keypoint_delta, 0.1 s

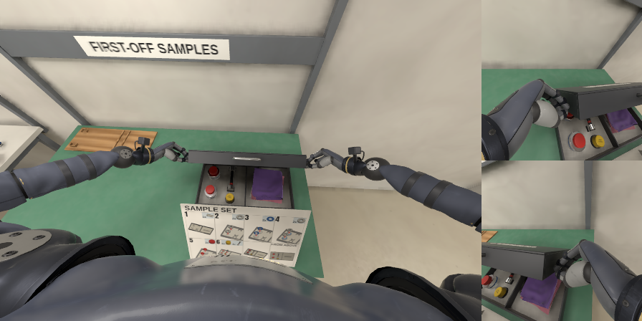R 272 577 350, -74 67 -5, 6 14 99, 0, tips 14 40 124, 23 48 124, 6 49 125, -10 41 60, -22 41 55. L -224 574 376, 74 67 -12, -4 -14 -99, 0, tips 15 -42 122, 23 -51 124, 6 -49 125, -10 -41 61, -22 -41 55. Base. Head 6 57. Camera 1638, 0 84 54, 100 0 0

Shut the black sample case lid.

R493506489500498498500498498t501503500i500501501m500499499r500500500l500500500 L504507488500498498500498498t500498500i500499500m500501500r500500500l501500499 B500500500 E501500
